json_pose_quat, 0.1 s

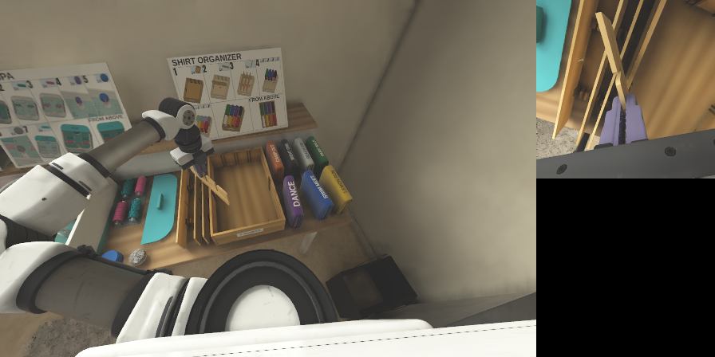R 658 196 174, 0 3 -100, 69 -72 -2, 4. Base. Camera 245 -5 643, 62 -4 -78, -7 -100 0
{"arm": {"position": [0.658, 0.196, 0.174], "rotation": [0.012, -0.927, -0.374, -0.008], "gripper": 0.004}, "base": [0.000, 0.000, 0.000]}

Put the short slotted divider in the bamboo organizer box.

{"arm": {"position": [0.661, 0.164, 0.173], "rotation": [0.020, -0.843, -0.537, -0.013], "gripper": 0.000}}
